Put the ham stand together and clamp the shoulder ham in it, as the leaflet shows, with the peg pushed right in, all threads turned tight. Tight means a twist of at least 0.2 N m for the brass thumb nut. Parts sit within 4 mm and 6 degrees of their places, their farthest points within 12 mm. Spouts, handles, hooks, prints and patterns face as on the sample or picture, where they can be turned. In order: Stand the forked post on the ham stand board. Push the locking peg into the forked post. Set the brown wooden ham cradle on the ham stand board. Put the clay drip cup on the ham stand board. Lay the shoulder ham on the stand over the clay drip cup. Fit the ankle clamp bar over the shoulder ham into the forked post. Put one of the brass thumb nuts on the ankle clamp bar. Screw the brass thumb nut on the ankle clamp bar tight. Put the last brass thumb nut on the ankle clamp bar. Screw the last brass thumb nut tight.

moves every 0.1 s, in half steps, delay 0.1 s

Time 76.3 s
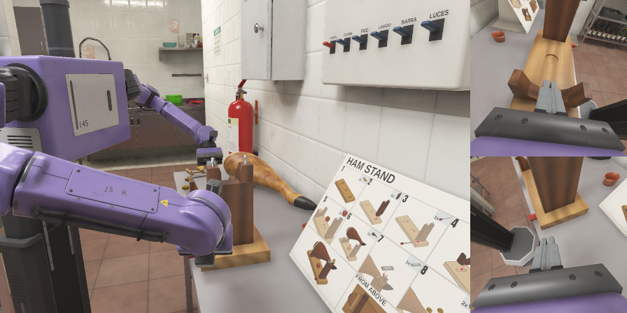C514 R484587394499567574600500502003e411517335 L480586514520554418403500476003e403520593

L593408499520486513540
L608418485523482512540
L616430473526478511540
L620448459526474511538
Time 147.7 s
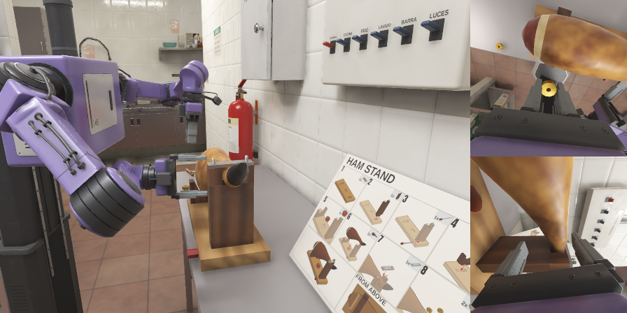C514 R479565450600501506500401516088e447548368 L461552505491600498526500403028e431517583

L537452370496542495500
L539456366496542495500
L541460367496542495500
L542464366496542495500
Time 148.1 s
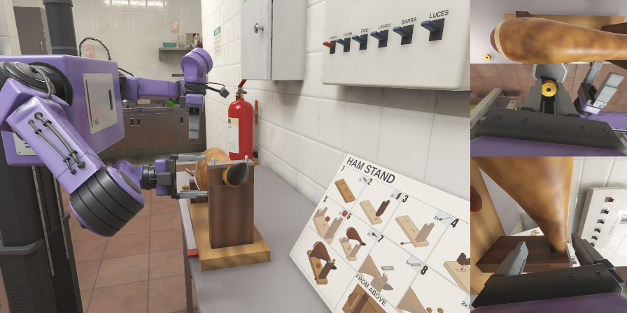C514 R479565450600501506500401516088e447548368 L466545487492600499506499400028e450514565

L543466367497542493500
L546470366497544493500
L546474366498544492500
L548478367498542492500
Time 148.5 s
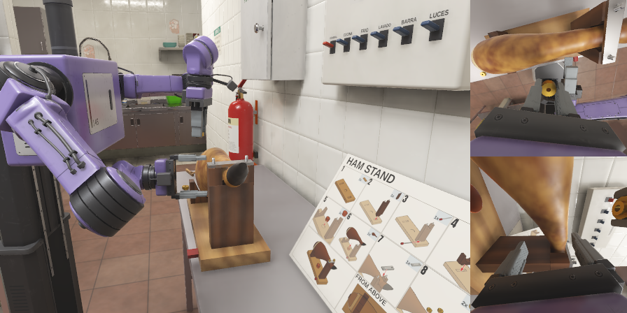C514 R479565450600501506500401516088e447548368 L474539463494600500480498402028e461507546

L550480368498542492500
L550484375498538492500
L544486388498536492500
L535490414499526494500
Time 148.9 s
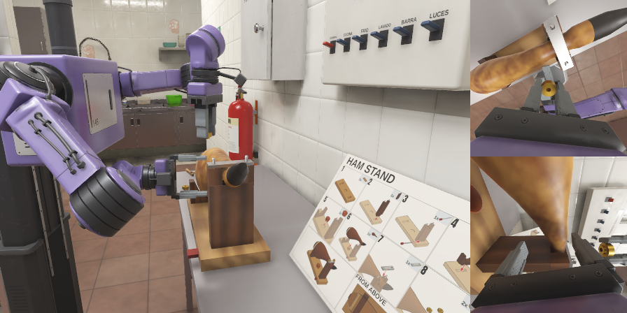C514 R479565450600501506500401516088e447548368 L481536443498600501459500409028e464500525

L526494440499520494500
L516498467
L511498486
hold
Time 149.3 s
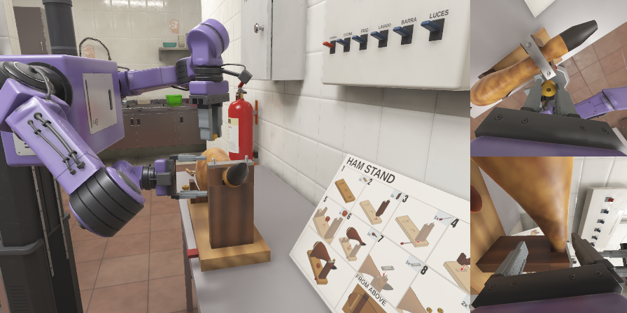C514 R479565450600501506500401516088e447548368 L484535433500600501449501414028e463497512

hold
L500500500
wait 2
L500506500
L500514500
